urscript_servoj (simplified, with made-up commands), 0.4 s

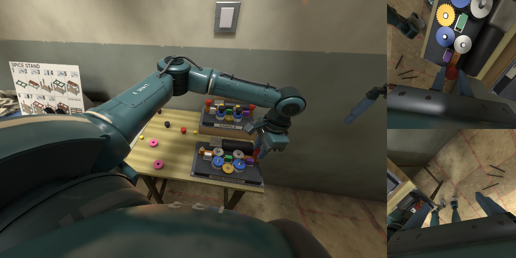R joints 105 31 -88 71 -81 104 -138, 547 -195 263, 0 0 -100, 0 -100 0, 110. L joints 93 16 -98 88 94 -83 -162, 464 17 93, 0 0 -100, 81 59 0, 28. Torso joints 346. Base. Camera 96 47 478, 59 42 -69, 58 -81 0
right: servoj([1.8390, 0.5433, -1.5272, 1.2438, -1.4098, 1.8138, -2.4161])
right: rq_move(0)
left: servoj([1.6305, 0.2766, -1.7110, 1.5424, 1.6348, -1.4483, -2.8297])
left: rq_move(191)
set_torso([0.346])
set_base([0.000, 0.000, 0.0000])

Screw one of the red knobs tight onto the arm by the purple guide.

right: servoj([1.8390, 0.5428, -1.5273, 1.2428, -1.4098, 1.8140, -2.4168])
left: servoj([1.6456, 0.2766, -1.7311, 1.5445, 1.6501, -1.4322, -2.3288])
left: rq_move(156)
